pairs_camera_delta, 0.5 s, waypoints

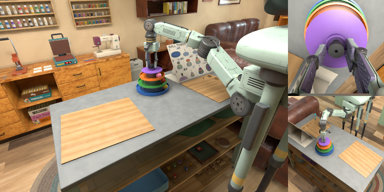R 54 -214 1075, 6 87 49, -89 -18 42, 41. Base. Camera 521, -6 -87 -48

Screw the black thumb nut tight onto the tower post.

position x=+0 y=+0 z=+0 rotation rx=-3.6 ry=-55.0 rz=-30.4 | base forward=+0 left=+0 turn_left=+0.0
